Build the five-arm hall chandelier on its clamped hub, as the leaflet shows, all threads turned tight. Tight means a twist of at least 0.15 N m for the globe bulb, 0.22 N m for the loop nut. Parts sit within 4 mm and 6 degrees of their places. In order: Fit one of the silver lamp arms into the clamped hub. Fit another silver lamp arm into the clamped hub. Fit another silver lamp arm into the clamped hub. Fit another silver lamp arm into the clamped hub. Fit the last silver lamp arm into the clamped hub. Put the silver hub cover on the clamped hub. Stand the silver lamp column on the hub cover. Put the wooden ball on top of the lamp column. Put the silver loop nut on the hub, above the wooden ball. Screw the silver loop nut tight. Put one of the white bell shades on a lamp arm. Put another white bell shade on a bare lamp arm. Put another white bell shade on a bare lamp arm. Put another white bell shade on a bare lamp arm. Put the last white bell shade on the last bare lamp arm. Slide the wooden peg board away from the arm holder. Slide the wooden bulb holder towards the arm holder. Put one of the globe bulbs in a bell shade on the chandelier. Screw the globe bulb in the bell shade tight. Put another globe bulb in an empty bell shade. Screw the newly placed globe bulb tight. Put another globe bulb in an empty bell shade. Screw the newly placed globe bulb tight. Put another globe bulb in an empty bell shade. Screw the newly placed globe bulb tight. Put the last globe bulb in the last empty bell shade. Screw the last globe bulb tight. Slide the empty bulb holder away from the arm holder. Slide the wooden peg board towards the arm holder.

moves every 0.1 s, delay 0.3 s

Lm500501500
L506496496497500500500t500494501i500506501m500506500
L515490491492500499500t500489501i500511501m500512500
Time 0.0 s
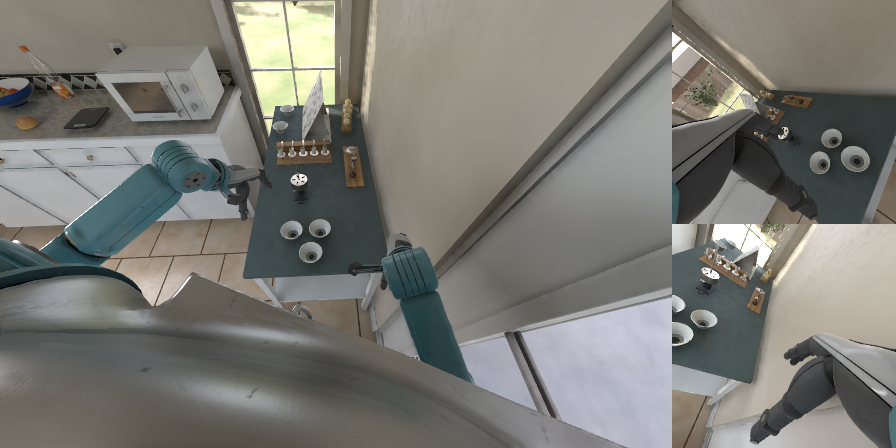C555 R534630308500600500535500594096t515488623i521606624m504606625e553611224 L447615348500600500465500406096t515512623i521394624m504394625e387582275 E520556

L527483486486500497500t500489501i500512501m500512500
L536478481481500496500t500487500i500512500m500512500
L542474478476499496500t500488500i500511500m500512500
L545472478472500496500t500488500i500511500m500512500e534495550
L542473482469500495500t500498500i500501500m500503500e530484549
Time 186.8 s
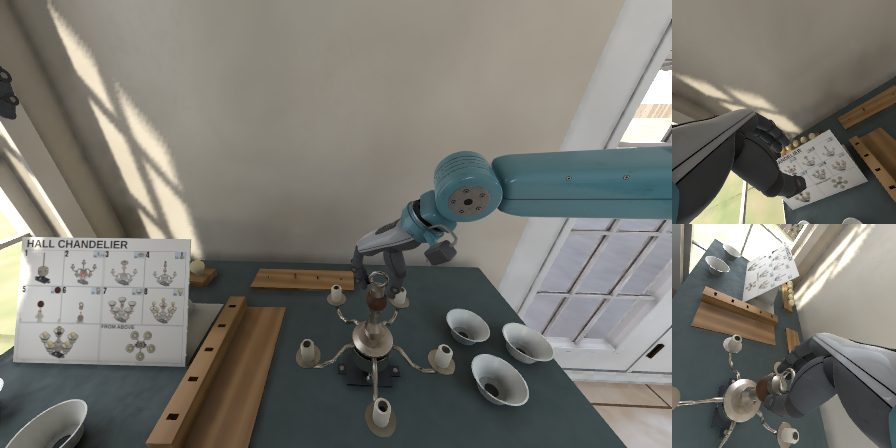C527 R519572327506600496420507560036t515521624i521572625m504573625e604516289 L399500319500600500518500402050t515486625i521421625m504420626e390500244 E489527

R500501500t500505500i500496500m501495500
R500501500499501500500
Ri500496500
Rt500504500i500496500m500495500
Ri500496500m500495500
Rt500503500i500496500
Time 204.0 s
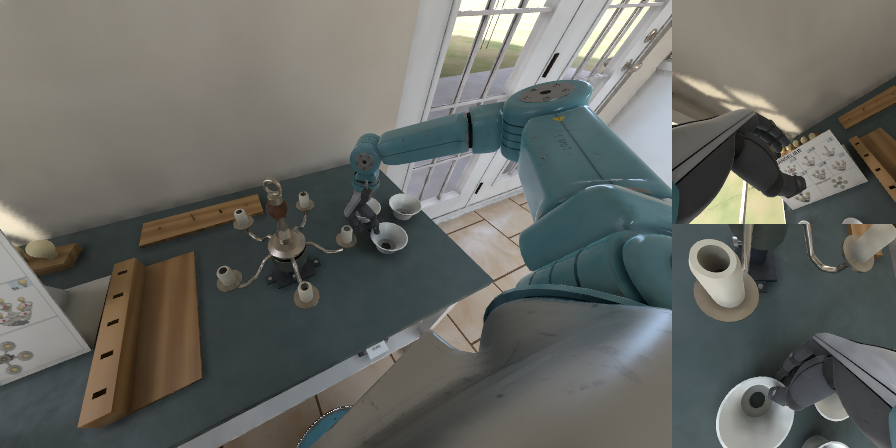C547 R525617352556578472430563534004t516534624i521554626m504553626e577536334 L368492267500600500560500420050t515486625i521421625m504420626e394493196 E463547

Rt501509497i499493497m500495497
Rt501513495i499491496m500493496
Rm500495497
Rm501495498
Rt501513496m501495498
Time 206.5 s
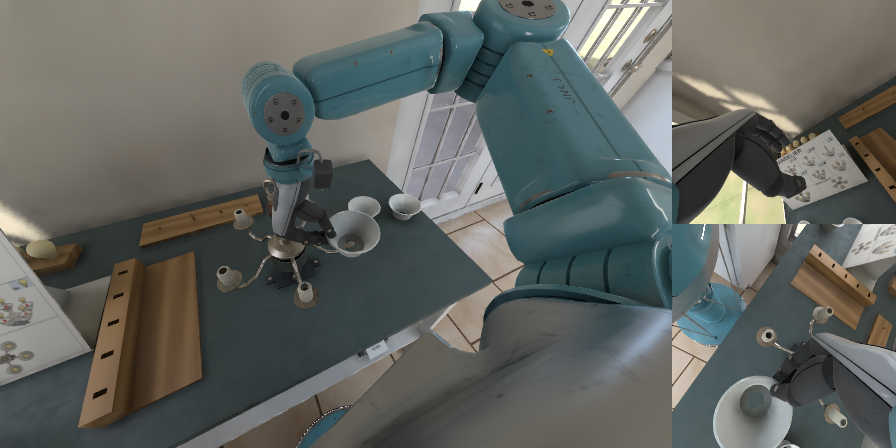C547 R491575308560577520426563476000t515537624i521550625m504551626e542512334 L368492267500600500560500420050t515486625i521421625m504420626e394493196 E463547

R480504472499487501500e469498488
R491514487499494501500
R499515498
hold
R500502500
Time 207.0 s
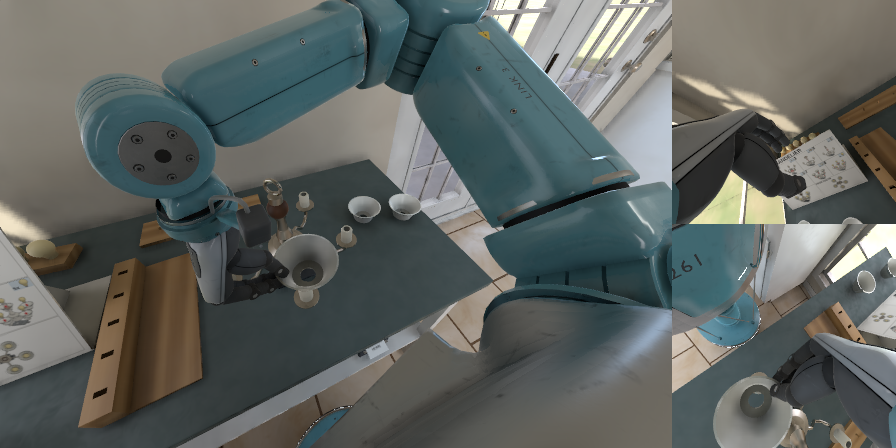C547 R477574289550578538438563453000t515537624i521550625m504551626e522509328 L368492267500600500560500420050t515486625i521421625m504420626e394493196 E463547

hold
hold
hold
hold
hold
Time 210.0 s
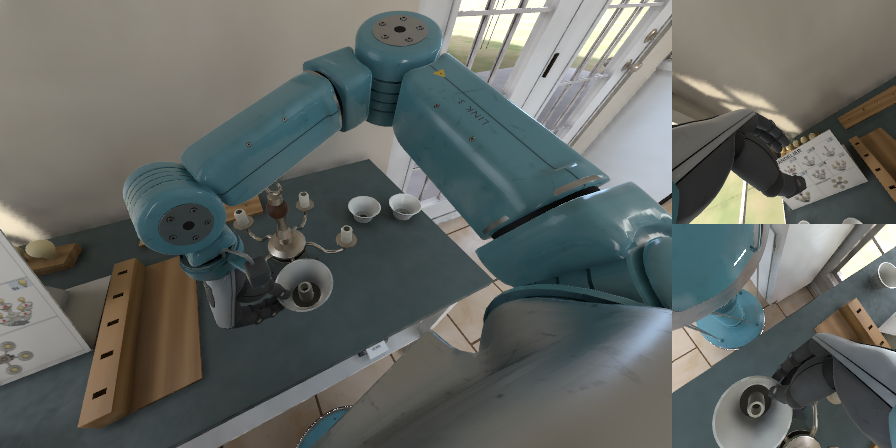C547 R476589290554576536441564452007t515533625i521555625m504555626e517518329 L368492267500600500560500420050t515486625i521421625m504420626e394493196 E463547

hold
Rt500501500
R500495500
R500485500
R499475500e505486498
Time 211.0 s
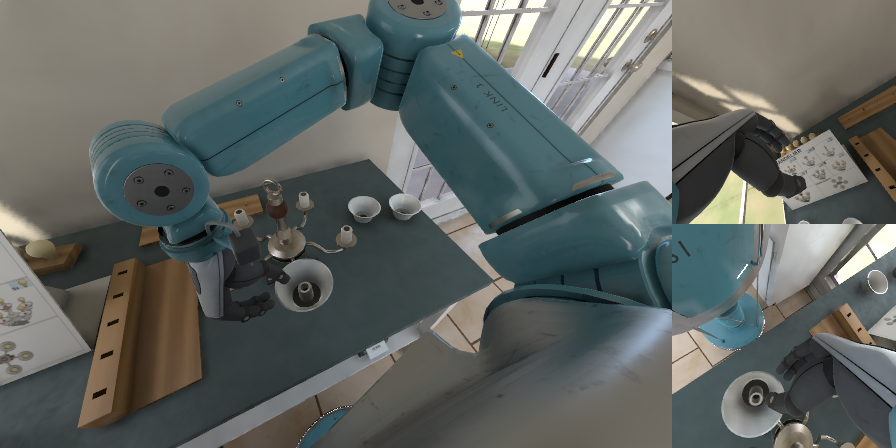C547 R477576290554576535440564453030t515524624i521569625m504570625e521511329 L368492267500600500560500420050t515486625i521421625m504420626e394493196 E463547

R548510538501522499500e565509514
R549513539501522499500e566512508
R548513539501522500500e566516502
R547514541501522500500e566521497
R544514544501522500500e561523492
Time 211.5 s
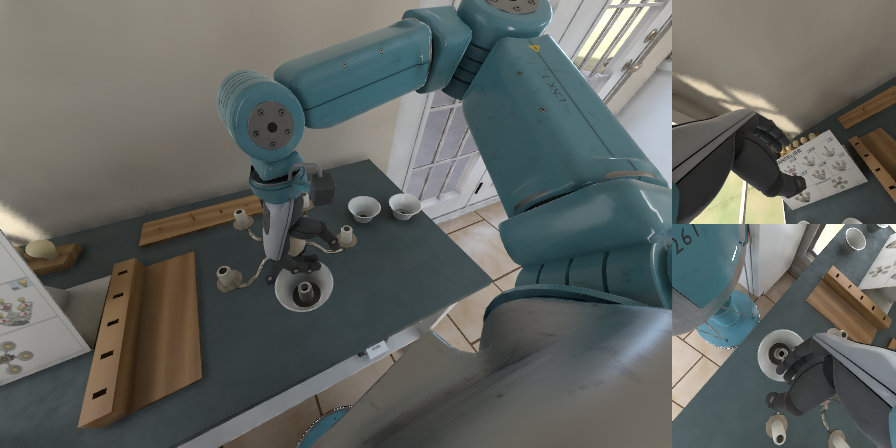C547 R500577307563576514427564477030t515524624i521569625m504570625e552514336 L368492267500600500560500420050t515486625i521421625m504420626e394493196 E463547

R541513546501522499500e552523489
R538513549501523499500e544519486
R535514553501523500500
R531514557502522500500
R527513558502522499500
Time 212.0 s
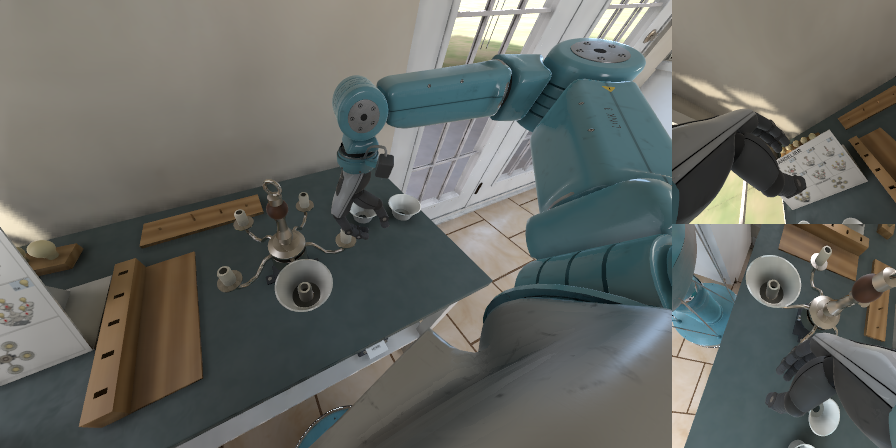C547 R523584329563576488424564509030t515524624i521569625m504570625e582526331 L368492267500600500560500420050t515486625i521421625m504420626e393493196 E463547

R523513560502522499500
R519513562501522500500
R517513562501522500500e485499508
R516513563502521500500e476498512
R514512561503521500500
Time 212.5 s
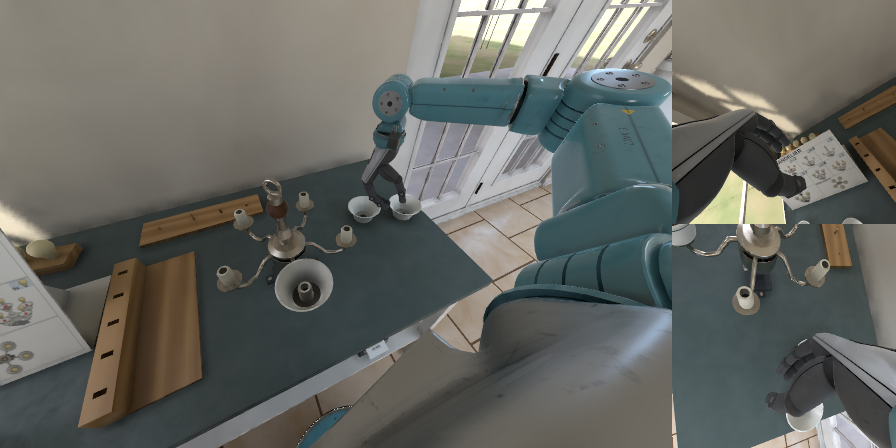C547 R537591359553577464434564540030t515524624i521569625m504570625e587531329 L368492267500600500560500420050t515486625i521421625m504420626e394493196 E463547

R513514556502520500500
R511516549502517500500
R506526534502511500500
R501535519502505500500
R499534508
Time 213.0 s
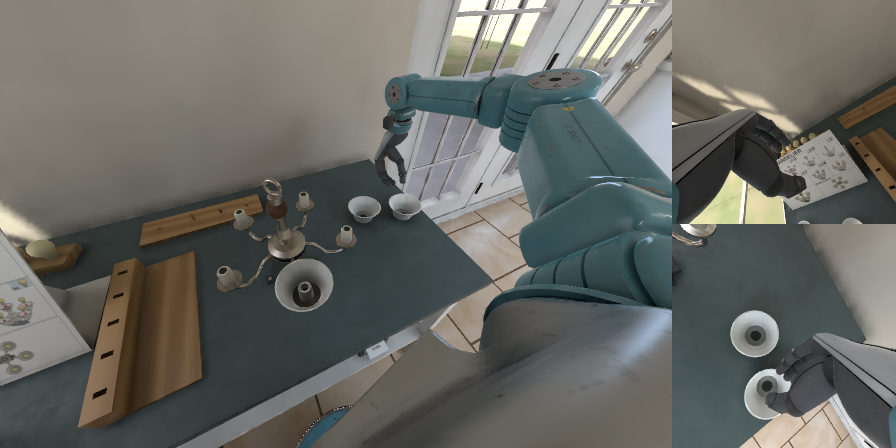C547 R545598387537577448454564562030t515524624i521569625m504570625e571534336 L368492267500600500560500420050t515486625i521421625m504420626e394493196 E463547

R499526503
R499514501
hold
hold
R499500500
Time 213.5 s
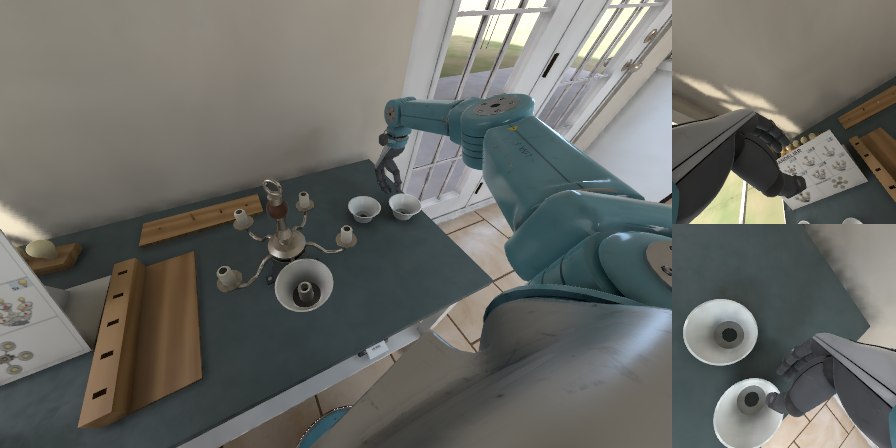C547 R545613392534578447457563565030t515524624i521569625m504570625e564542338 L368492267500600500560500420050t515486625i521421625m504420626e394493196 E463547

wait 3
R501504497t500502500i500498500m500497500
R503509493499500499500t500505500i500495500m500495500
R505511492m500495500
R504510493500500500500t500504500i500495500m500495500
R503506496t500504500i500495500m500495500
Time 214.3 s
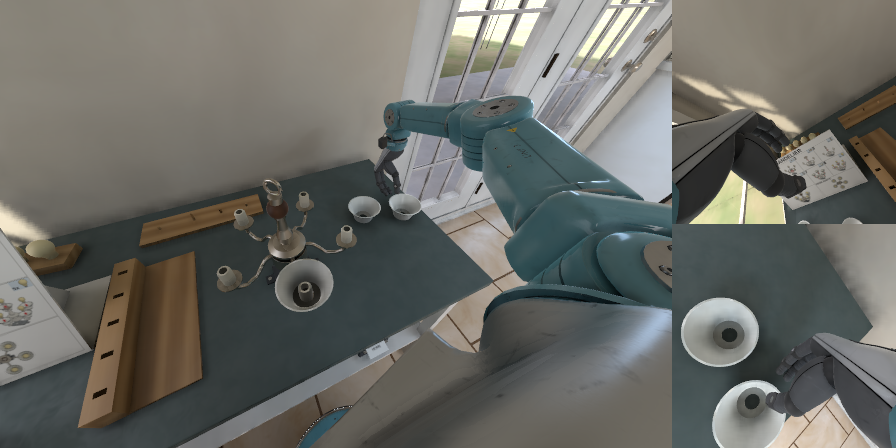C547 R546614391535577447457563564026t515526624i521567625m504568625e565542338 L368492267500600500560500420050t515486625i521421625m504420626e394493196 E463547

Ri500495500m500495500
Rt500503500i500495500m500495500
Rt500504500i500495500m500495500
Ri500495500m500495500
Rt499504500i500495500m500494500
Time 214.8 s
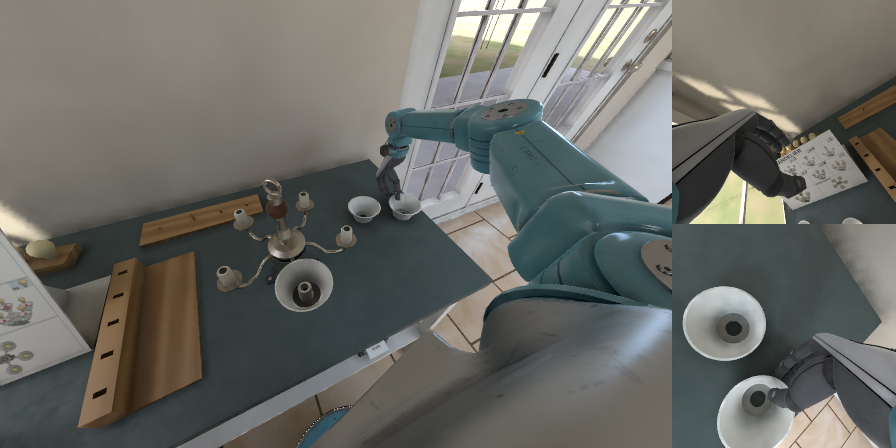C547 R547617389535577447457563564013t516532624i521560625m504560626e568543337 L368492267500600500560500420050t515486625i521421625m504420626e394493196 E463547

Rt499504500i500495500m500494500
Rt500504500i500495500m500495500
Rt500504500m500499499
Rt500503499i499498499m500498499
Rt501508497i499495497m500496497
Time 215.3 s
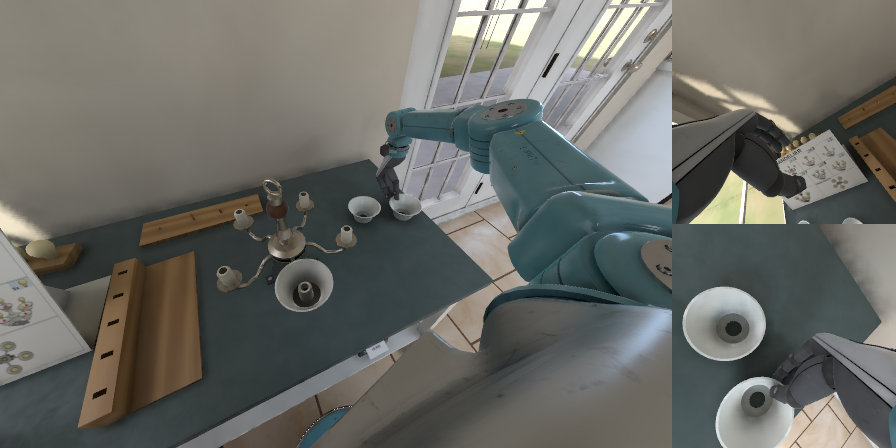C547 R547617389535577447457563564002t515536624i522553626m504553626e568543337 L368492267500600500560500420050t515486625i521421625m504420626e394493196 E463547

Rt501512495i499492496m500494497
Rt502513495
hold
Rt501512496
R500494500e500494500
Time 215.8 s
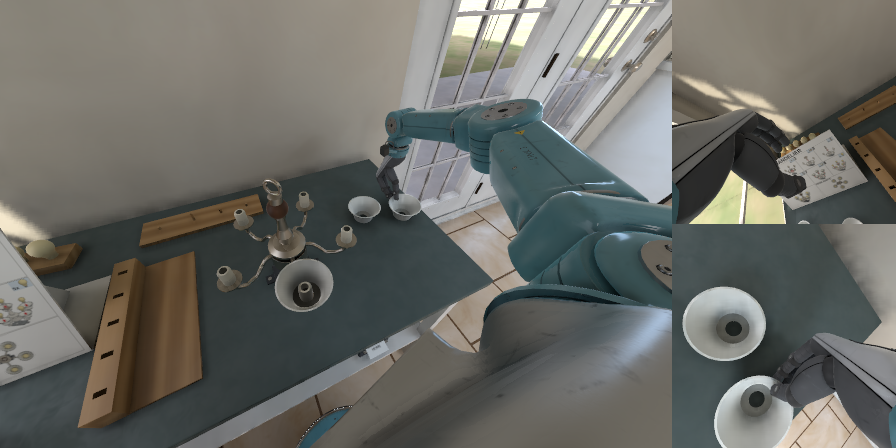C547 R547617389535577447457563564000t515538624i521551625m504552625e568543337 L368492267500600500560500420050t515486625i521421625m504420626e394493196 E463547

R500484500e502489500
R500476500
R499472499
R493470491500495500500
R481471477500485500500
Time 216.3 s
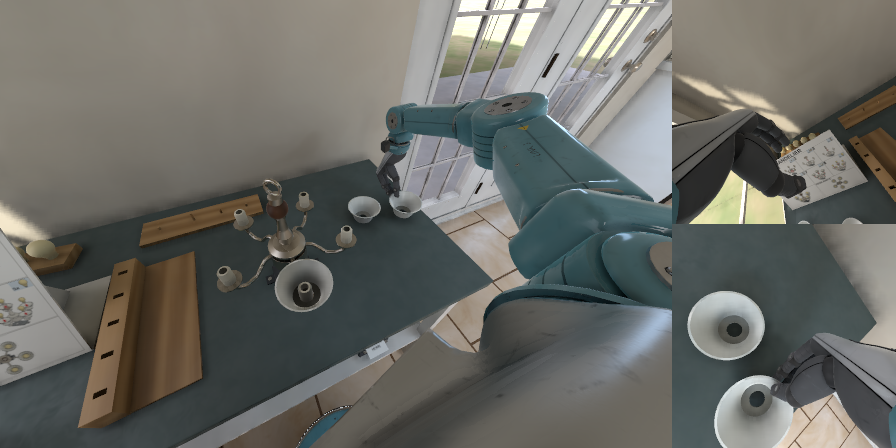C547 R547612389535578447457563565000t515538624i521551625m504552625e569539337 L368492267500600500560500420050t515486625i521421625m504420626e394493196 E463547

R472472465500477500500
R466472459499474500500e512484494
R465472456499472500500e506483496
R465472454499471499500
R465472454499471499500
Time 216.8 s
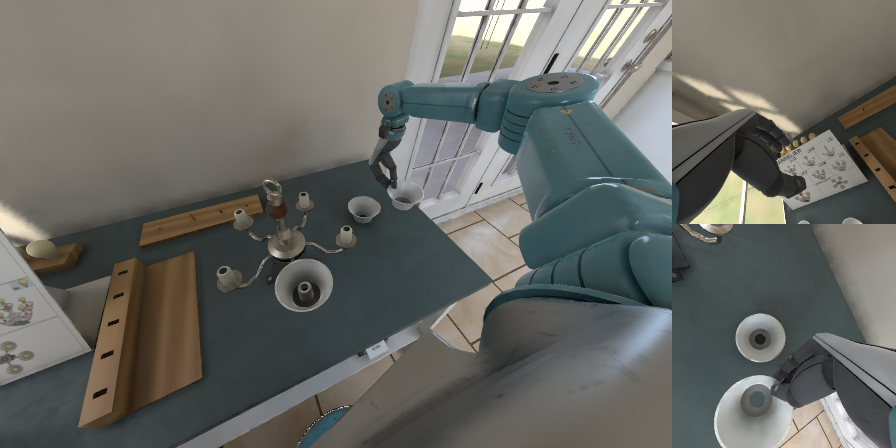C547 R537596377548578460440563550000t515538624i521551625m504552625e577531334 L368492267500600500560500420050t515486625i521421625m504420626e394493196 E463547

R464472454499472500500
R464472454499472500500
R465472454499471500500e483483502
R466472454499471500500e478480502
R466472454499472500500e473480502
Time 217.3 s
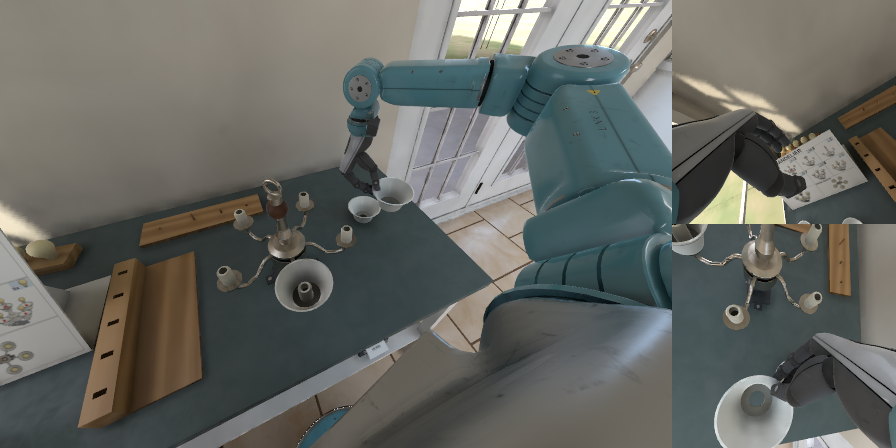C547 R519582354562578490424563514000t515538624i521551625m504552625e574524334 L368492267500600500560500420050t515486625i521421625m504420626e394493196 E463547

R466473454499472500500e470480501
R467473455499471500500e465481500
R473487462499476500500e470487500
R482511475499485500500e478499502
R491527488499493500500e489508504
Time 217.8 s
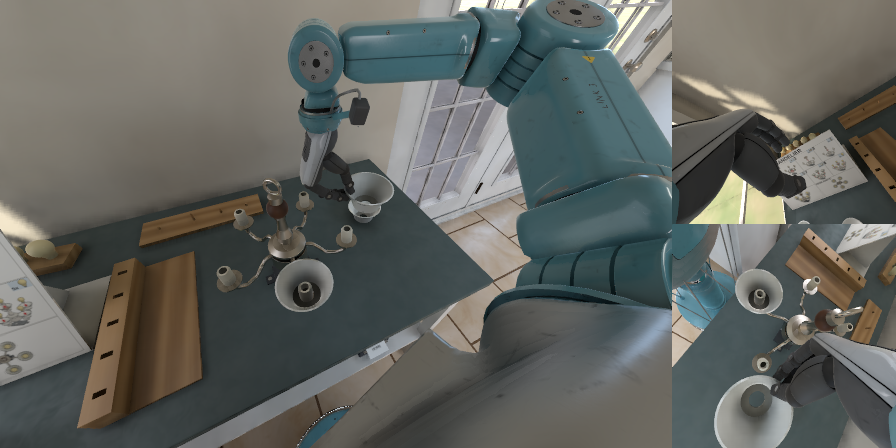C547 R501567331559578523427563473000t515538624i521551625m504552625e560513334 L368492267500600500560500420050t515486625i521421625m504420626e394493196 E463547

R497528496e494511504
R500519499e498509503
R500509500e500503501
hold
Rt500513495
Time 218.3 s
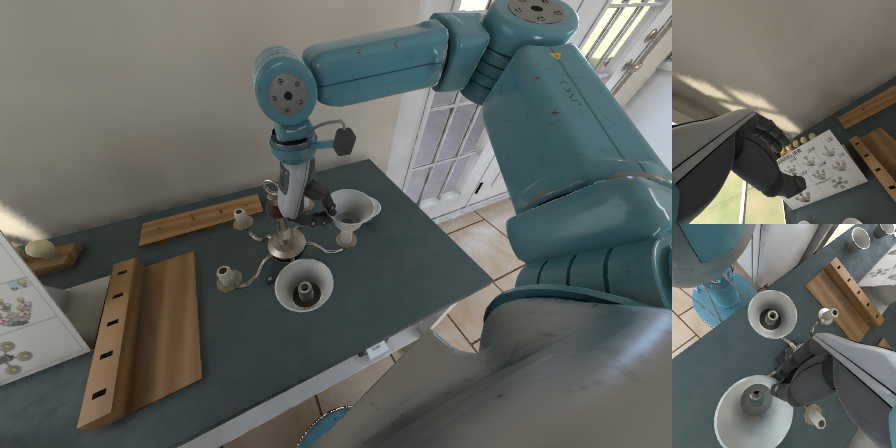C547 R496576325555578531432563462000t515538624i521551625m504552625e554516336 L368492267500600500560500420050t515486625i521421625m504420626e394493196 E463547

R500499500
hold
hold
hold
R499503501498500498500
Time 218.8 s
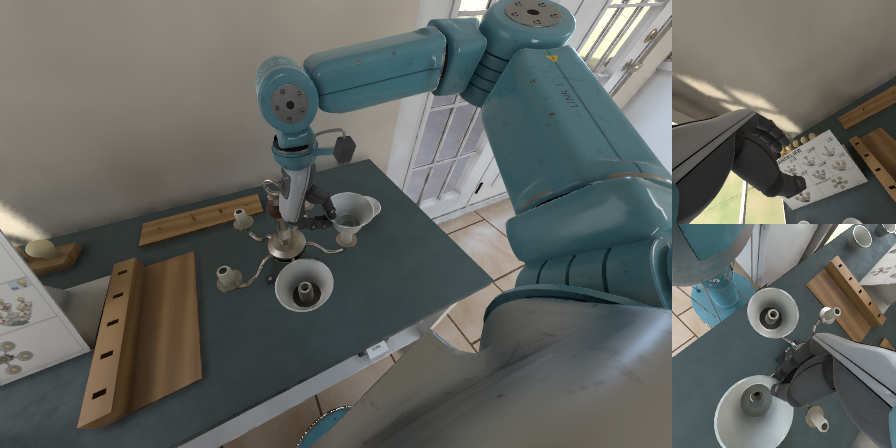C547 R496576325555578530432563462000t515538624i521551625m504552625e554516336 L368492267500600500560500420050t515486625i521421625m504420626e394493196 E463547

R498506502497500497500
R498508501
R499509500
R500511500
R500514500
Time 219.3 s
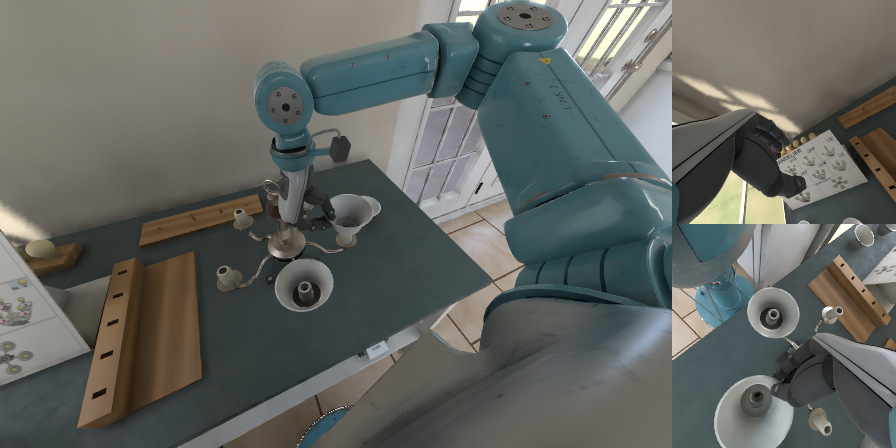C547 R496578325557577528434564461000t515538624i521551625m504552625e552517336 L368492267500600500560500420050t515486625i521421625m504420626e394493196 E463547

R500516500
R500516500
R500513500
R500510500
hold
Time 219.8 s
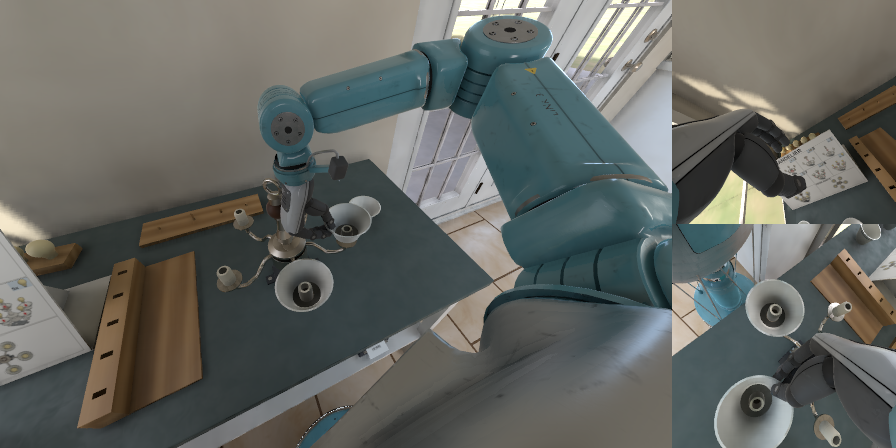C547 R496586325557577528433564461000t515538624i521551625m504552625e551520337 L368492267500600500560500420050t515486625i521421625m504420626e394493196 E463547

R500502500
hold
hold
hold
Rt500506498i499496499m500498499
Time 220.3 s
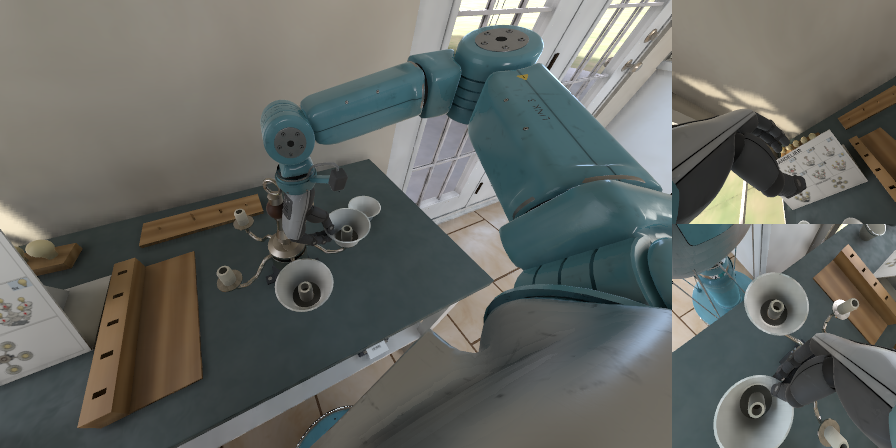C547 R495588325557577528433564461000t515538624i521551625m504552625e551522338 L368492267500600500560500420050t515486625i521421625m504420626e394493196 E463547

Rt500500501i500499500m500499500
Rt500499500i500501500m500501500
Rt500499500i500502500m500502500
Rt500499499i500503500m500503500
Rt500498499i500504500m500504500
Rt500491500i500511500m500511500
Rt500487500i500515500m500513500
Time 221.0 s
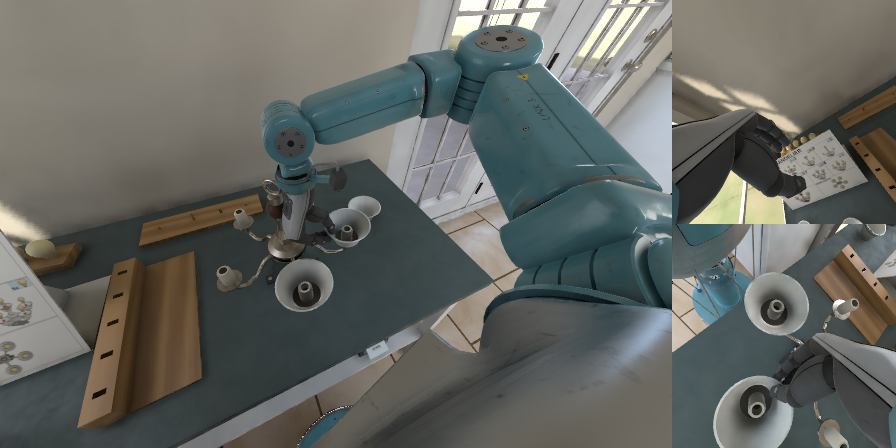C547 R496588325557577528434564461003t515536624i521553625m504554625e551522338 L368492267500600500560500420050t515486625i521421625m504420626e394493196 E463547

Rt501490500m500512500
Rt501495500
hold
R500495500
R500485500
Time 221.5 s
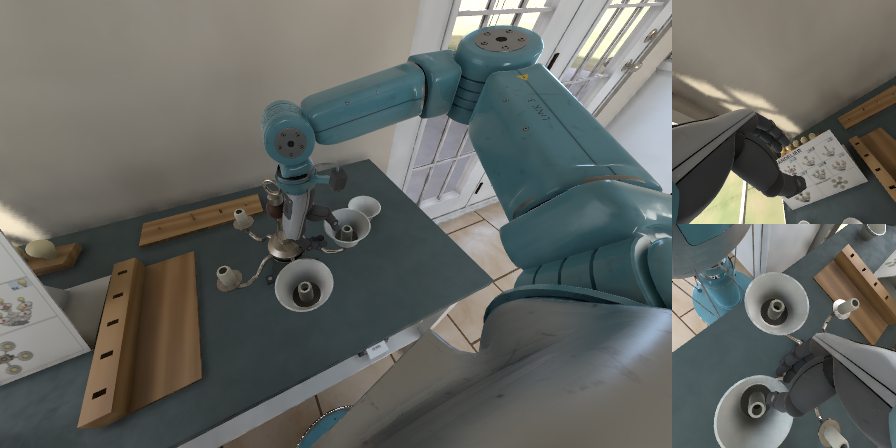C547 R496589325557577528434564461029t515524624i521568625m504568625e551522338 L368492267500600500560500420050t515486625i521421625m504420626e394493196 E463547

R502476502500502500500
R508473506501504500500e511488496
R518477516501509500500e522489495
R532485530500516500500
R541493541500522500500
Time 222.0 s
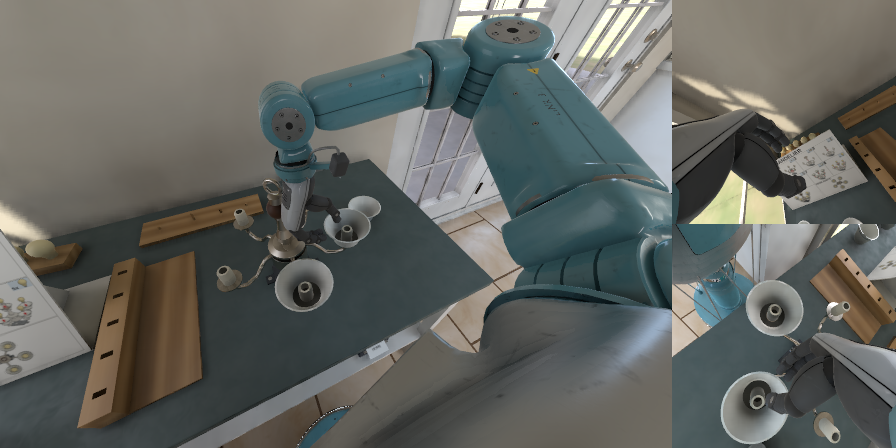C547 R497580326558577527432564463030t515524624i521569625m504569625e554518337 L368492267500600500560500420050t515486625i521421625m504420626e394493196 E463547

R544498547501525500500
R537506551501526500500
R523517555501526499500e511509499
R507529556502525499500
R492537552502522500500
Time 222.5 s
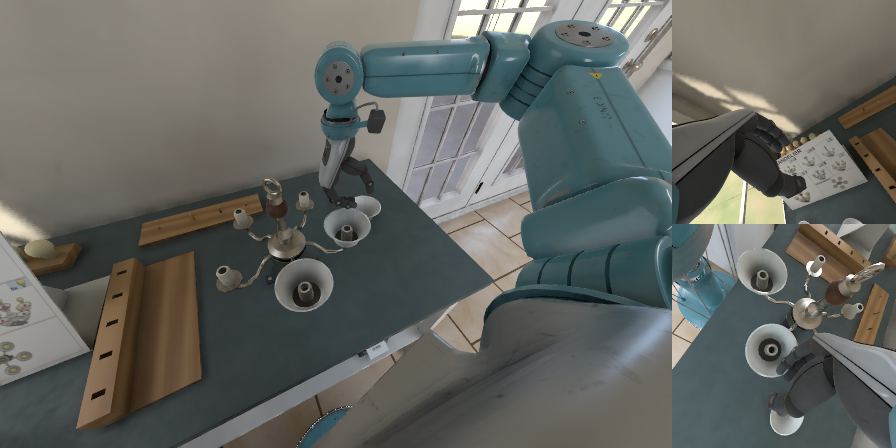C547 R516576346563578504423563492030t515524624i521569625m504569625e573522334 L369491266500600500560500420050t515486625i521421625m504420626e394492196 E463547

R483542549502519500500
R479543548502517500500
R479541543502516500500
R482539536502514500500
R486535525502509500500
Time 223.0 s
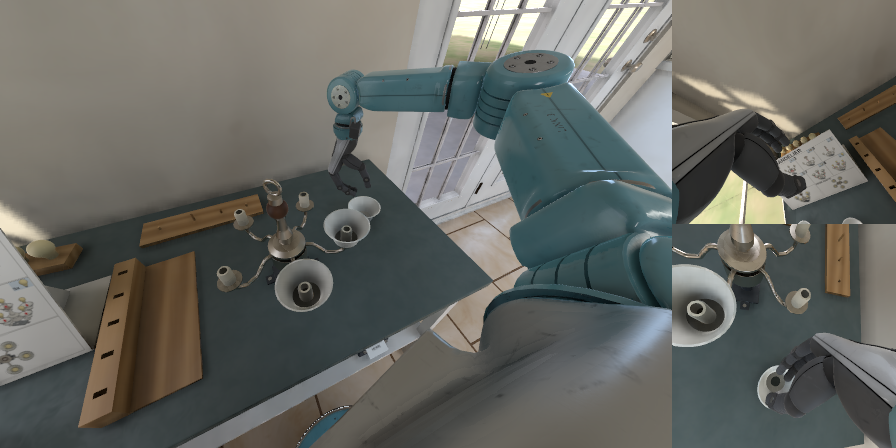C547 R513598375560577478427564525030t515524624i521569625m504569625e560530338 L368492267500600500560500420050t515486625i521421625m504420626e394493196 E463547

R492530512501504500500e477516499
R496522503
R498511500
hold
hold
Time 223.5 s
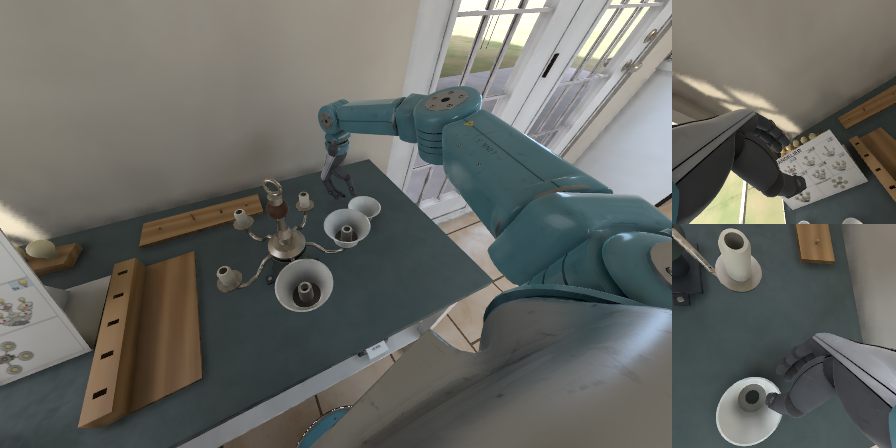C547 R508612383557577471431564534030t515524624i521569625m504569625e544540339 L368492267500600500560500420050t515486625i521421625m504420626e394493196 E463547

hold
hold
R503505498t500504500i500496500m501495500
R506509496500500501500
R508511496i500496500
R507510497t500503500i500496500m500495500
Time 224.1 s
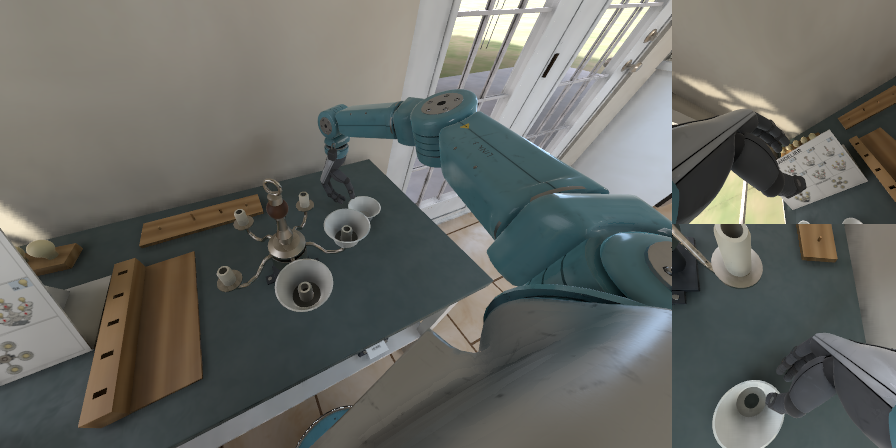C547 R508613383557577472431563534029t515524624i521569625m504568625e544541339 L368492267500600500560500420050t515486625i521421625m504420626e394493196 E463547

R504506498t500503500i500496500m500496500
Ri500496500m500495500
Rt500503500i500496500m500495500
Rt500503500i500496500m500495500
Rt500503500i500496500m500495500
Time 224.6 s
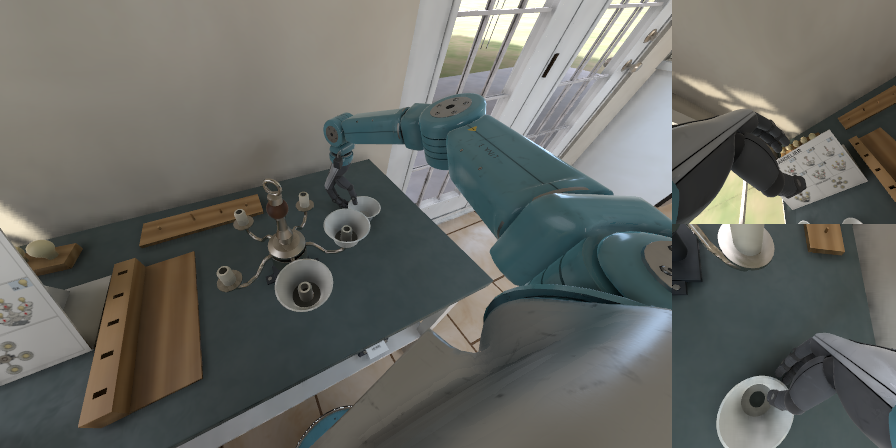C547 R511617381556578472430563534017t516530624i521562625m504561625e548542340 L368492267500600500560500420050t515486625i521421625m504420626e394493196 E463547

Rt499503500i500495500m500495500
Rt499503500i500495500m500495500
Rt500503500i500495500m500495500
Rt500504501i500495500
Rm500499500
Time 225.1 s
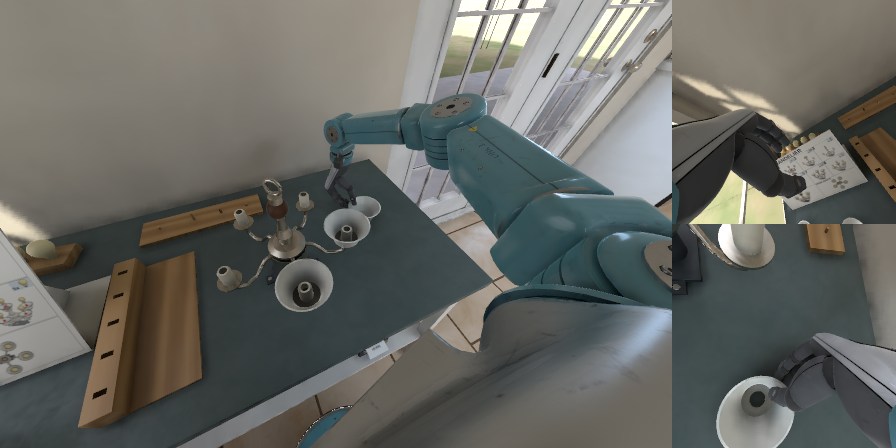C547 R511617381556578472430563534006t515534624i521556625m504554625e548542340 L368492267500600500560500420050t515486625i521421625m504420626e394493196 E463547

Rt500503499i500498499m500499499
Rt501507497i499496498m500497498
Rt501512495i499493497m500494497
hold
Rt501512496i500492497m500494497
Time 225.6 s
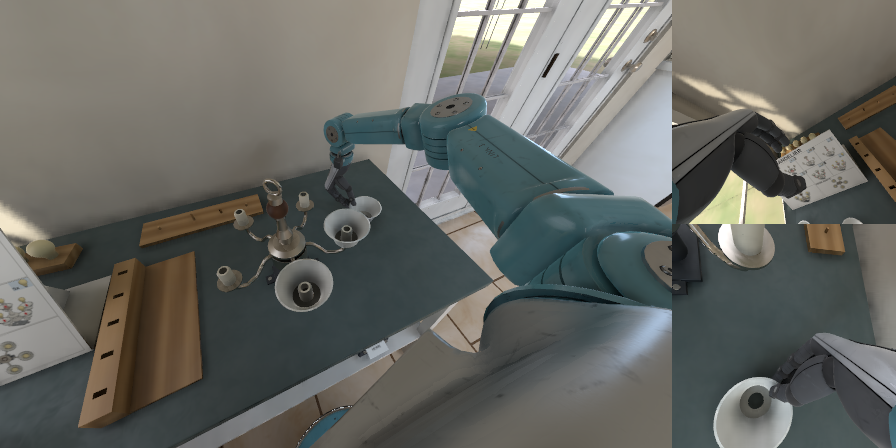C547 R511617381556578472430563534000t515536624i521551625m504552626e548542340 L368492267500600500560500420050t515486625i521421625m504420626e394493196 E463547

R500495500
R500485500
R500476500
R500471499
R491469495500498500500
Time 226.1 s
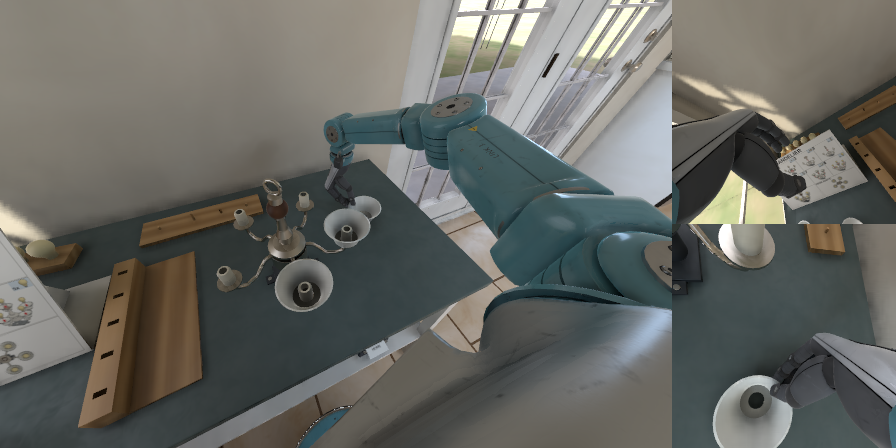C547 R511614381556578472430563534000t515537624i522550625m504550625e549540340 L368492267500600500560500420050t515486625i521421625m504420626e394493196 E463547

R477468488500493500500e491481499
R464466482500489499500e482479497
R458465478500487499500e476482497
R456465476500486500500e472484497
R455465476500486500500e469483494
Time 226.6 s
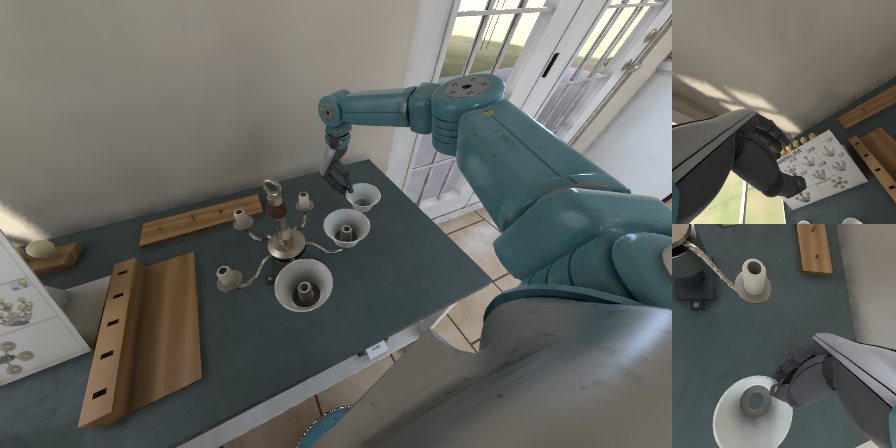C547 R505600378558578476428562530000t515537624i522550625m504550625e547532339 L368492267500600500560500420050t515486625i521421625m504420626e394493196 E463547

R455464477500486500500e465482491
R456465477500486499500
R458468478500487499500
R462475479500488500500
R473489485499491500500
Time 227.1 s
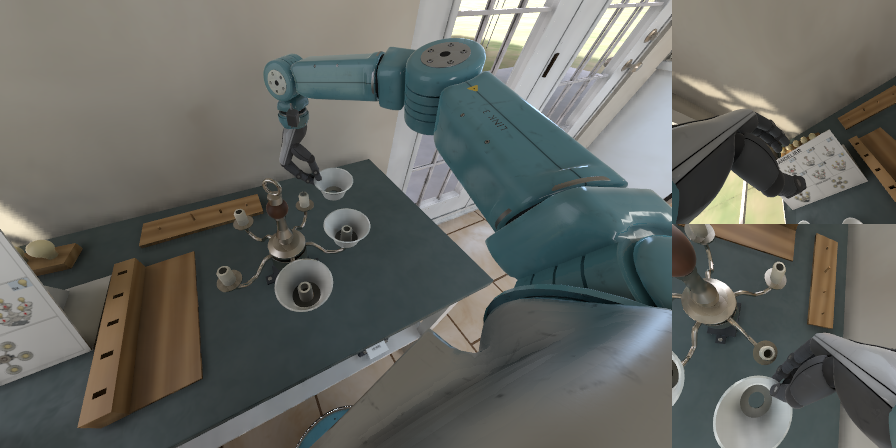C547 R479579366563578494423563509000t515537624i522550625m504550625e530522335 L368492267500600500560500420050t515486625i521421625m504420626e394493196 E463547

R488507493
R497515499500499500500
hold
R501502500
hold
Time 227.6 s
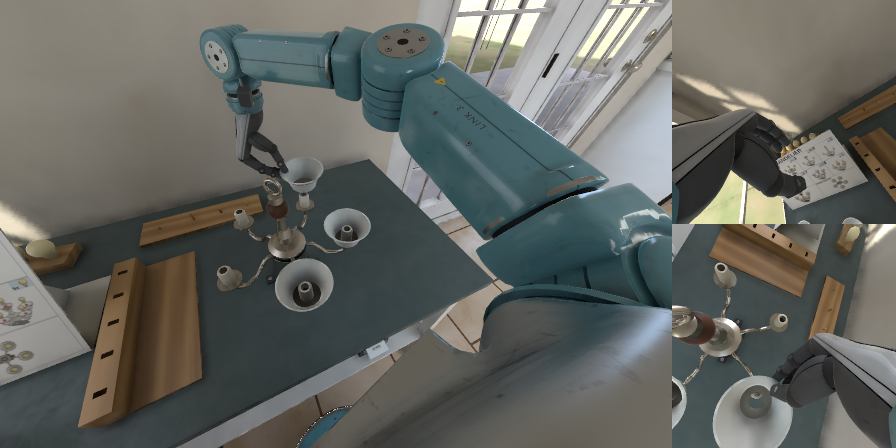C547 R468575360563577501423563499000t515537624i522550625m504550625e520522332 L368492267500600500560500420050t515486625i521421625m504420626e394493196 E463547

hold
hold
hold
hold
R498501502497500500500
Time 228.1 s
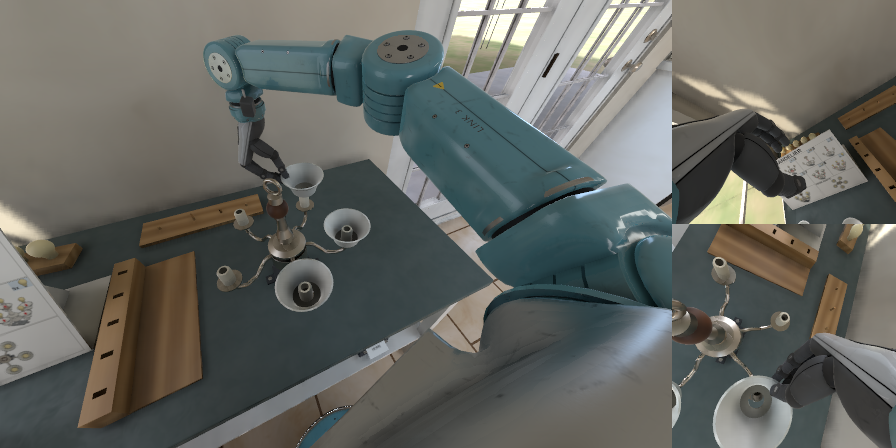C547 R468577360563578502422563499000t515537624i522550625m504550625e520523332 L368492267500600500560500420050t515486625i521421625m504420626e394493196 E463547

R497503503495500500500
R498505502495500500500
R499506501
R500507500t500513496
R500509500
